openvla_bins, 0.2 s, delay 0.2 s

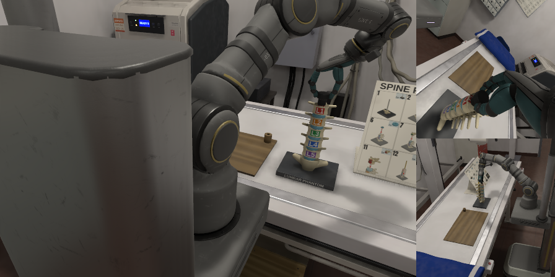R 316 -122 763, 0 88 47, -83 -27 49, 25, tips 12 21 104, 20 57 105, 5 59 105. Base. Camera 515, 1 -88 -47

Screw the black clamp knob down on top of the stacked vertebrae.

128 128 128 127 196 164 27 128 129 128 128 127 128 128 127 128 128 128 128
